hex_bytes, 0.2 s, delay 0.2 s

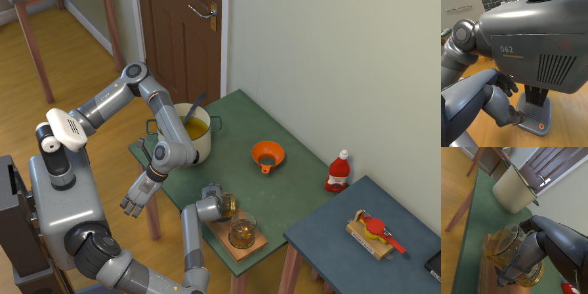R -13 1564 1089, 16 97 19, -9 -18 98, 96, tips 17 -13 122, 29 105 124, 6 107 125, -18 107 121. L -252 1289 919, -29 91 31, 48 -14 86, 46, tips 17 -15 124, 26 -78 125, 6 -78 125, -15 -79 121. Base. Camera 1644, 1 75 66, 100 -1 0

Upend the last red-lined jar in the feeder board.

8008008008008008001C47FD87F8167F578D80C80078F80080A78E7FA80080080080080080082E800800800800800800800800800800800800800800800
